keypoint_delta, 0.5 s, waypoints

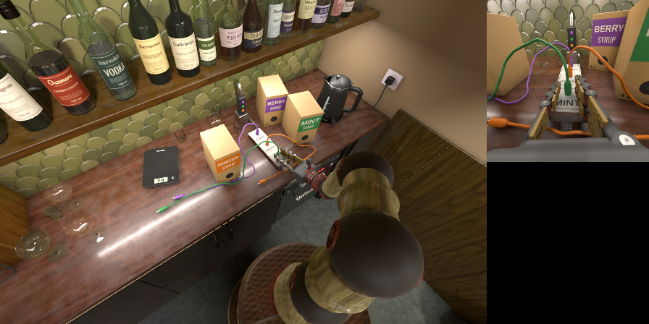R 178 860 627, -61 20 77, 78 0 62, 32. Base. Camera 921, 0 83 56, 100 0 0

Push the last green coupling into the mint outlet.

R502499497497501497504501503 B500500500
